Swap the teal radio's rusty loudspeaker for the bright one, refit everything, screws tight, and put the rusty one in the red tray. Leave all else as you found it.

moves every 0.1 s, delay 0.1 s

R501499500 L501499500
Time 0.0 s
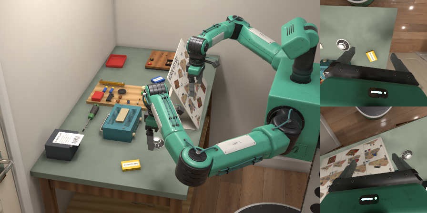C532 R536757687501600500465500406110e587714764 L493762602500600500464500407110e523719514

R501498500 L501497500
R501494500e499496500 L501494500e499495502
R502488500e500490500 L502489501e499489502
R502483500e500485500 L502483501e499485502
R502480500e499483500 L502479500e498483502
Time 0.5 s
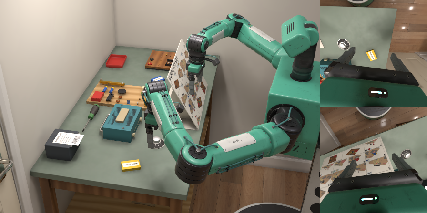C532 R536753687501600500465500406110e587710764 L493758602500600500464500407110e523715514

R501475500e499479499 L501474500e498479502
R501476500e499479500 L501475500e499478502
R501477501e500479500 L501477501e499478502
R501479501e500481500 L501479501e499480502
R501481500e499483500 L501481500e499483502
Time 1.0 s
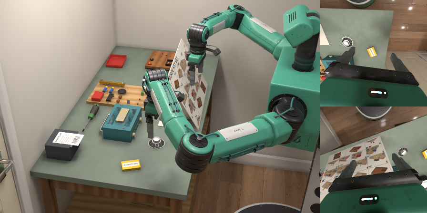C532 R536740687501600500465500406110e587698764 L493746602500600500464500407110e523704515

R501482500e499484500 L501481500e499483501
R502482500e499483500 L502481500e499482501
R502480500e499482500 L502480500e499481502
R501479500e499481500 L502479500e499480502
R501479501e499481500 L501479501e499480502
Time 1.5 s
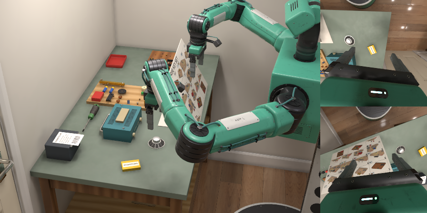C532 R536730687501600500465500406110e587688764 L493735602500600500464500407110e523694514

R502480501e500481500 L501479501e498480502
R502479500e500480500 L501479500e499480502
R501480500e499482499 L502480500e499482502
R501482500e499484500 L502481500e499483502
R502482500e499484500 L501481501e498483502
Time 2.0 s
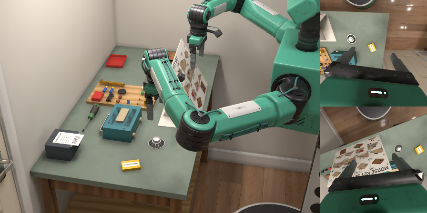C532 R536720687501600500465500406110e587677764 L493725602500600500464500407110e523683514

R502479501e499481500 L501479501e498481502
R501477501e499479500 L501478500e499478502
R501478500e499479500 L502478500e499478501
R502477500e499479499 L502477500e499478502
R502478500e499480500 L502478500e499480502
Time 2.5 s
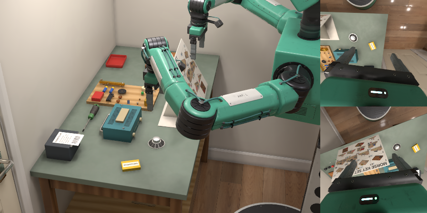C532 R536708687501600500465500406110e587666764 L493714602500600500464500407110e523672514

R501482500e499482500 L501482500e499481502
R501488500e499485500 L501487501e499483502
R501492501e499491500 L501491501e498490502
hold
hold
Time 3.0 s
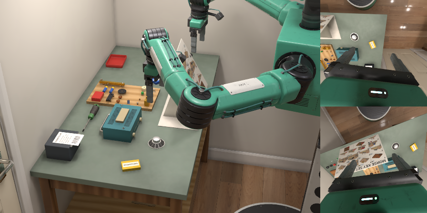C532 R536703687501600500465500406110e587659764 L493708602500600500464500407110e523665514

R502499500
hold
hold
B502499499
B508497494
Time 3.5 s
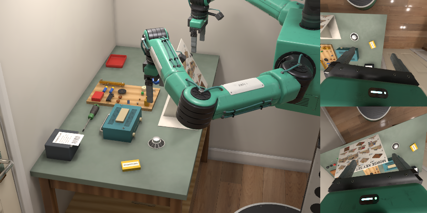C532 R536703687501600500464500407110e587659764 L493708602500600500464500407110e522665515

L501499501 B518493487
B528488479
B537484473
B543481468
B549479464
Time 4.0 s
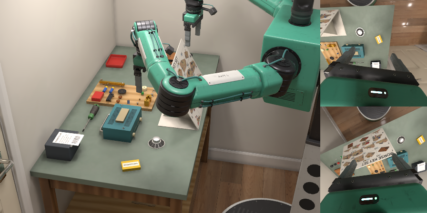C532 R529703709501600500457500410110e587660781 L479708627500600500456500410110e501665538

B550479463
B550478462
B546480465
B542482469
B535485474
